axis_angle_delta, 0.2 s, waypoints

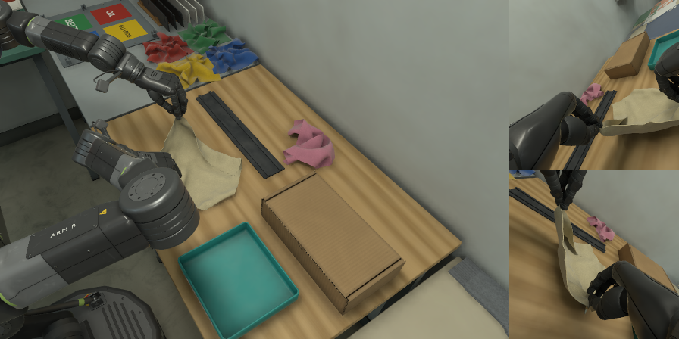R 427 -7 73, 9 1 -100, 98 -19 9, 0, tips 15 46 121, 22 57 125, 4 55 124, -13 52 122, -28 54 109. L 537 129 148, 21 -19 -96, -71 65 -28, 0, tips 13 -48 123, 22 -51 126, 5 -52 127, -13 -47 122, -27 -49 109. Base. Camera 278 -651 841, 36 55 -76, 84 -55 0

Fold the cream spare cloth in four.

right position: 0.1 -0.8 2.6; rotation: 0.39 -0.03 0.92 2.7; thumb: 0.4 2.1 -1.1; index: -0.2 -1.6 -0.7; middle: 0.0 -0.7 -0.3; ring: 0.0 0.0 0.0; little: 0.0 0.0 0.0
left position: -1.1 0.1 2.3; rotation: 0.36 0.36 0.86 4.1; thumb: 0.6 -2.6 -1.5; index: -0.3 2.1 -1.0; middle: 0.0 1.2 -0.7; little: 0.0 0.0 0.0
base: 0.0 0.0 0.0
